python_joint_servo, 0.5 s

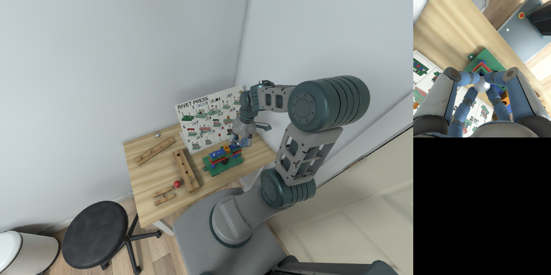R joints 93 -79 5 128 0 47 -103, 338 -235 169, 0 0 -100, 2 100 0, 25, tips 0 -19 157, 19 0 157, 0 25 158, -25 0 158. Torso joints 588. Base. Head -28 52. Camera 6 128 793, 54 -29 -79, -47 -88 0
arm.servo_j([1.615, -1.374, 0.082, 2.234, -0.001, 0.822, -1.791])
arm.gripper.move(0.025)
arm.move_thumb(0.000, -0.019, 0.157)
arm.move_index(0.019, 0.000, 0.157)
arm.move_middle(0.000, 0.025, 0.158)
arm.move_ring(-0.025, 0.000, 0.158)
torso.move(0.588)
base.move(0.000, 0.000, 0.000)
head.move(-0.488, 0.906)

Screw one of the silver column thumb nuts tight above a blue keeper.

arm.servo_j([1.682, -1.452, 0.115, 2.196, 0.001, 0.825, -1.403])
arm.gripper.move(0.010)
arm.move_thumb(0.000, -0.007, 0.152)
arm.move_index(0.004, 0.002, 0.149)
arm.move_middle(-0.002, 0.004, 0.147)
arm.move_ring(-0.005, 0.002, 0.148)
torso.move(0.589)
head.move(-0.486, 0.907)
